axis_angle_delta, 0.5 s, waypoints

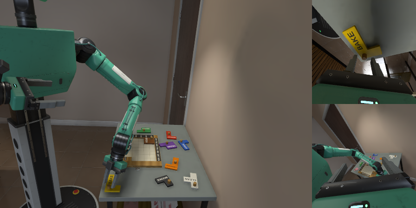R 411 -88 518, 11 98 -17, 94 -16 -30, 110. L 461 93 37, 3 -40 -92, 100 9 -1, 43. Base. Camera 1020 -366 727, -54 77 -36, 80 60 7

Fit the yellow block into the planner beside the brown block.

right position: 0.0 0.0 0.0
left position: 0.1 -0.2 -0.8; rotation: 0.62 0.78 -0.03 0.4; gripper: 0.0
base: 0.0 0.0 0.0
